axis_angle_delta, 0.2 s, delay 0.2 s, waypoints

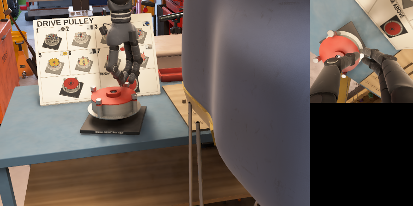R 652 179 120, 0 0 -100, 56 -83 0, 5, tips 0 -15 177, 15 13 178, -15 13 178. Camera -428 410 534, 87 -26 -42, -30 -95 -2

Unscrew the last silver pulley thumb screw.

position: 0.1 -0.2 0.0; rotation: 0.00 0.00 -1.00 26.0; gripper: 0.6; thumb: 0.0 0.1 0.0; index: 0.0 0.0 0.0; middle: 0.0 0.1 0.0
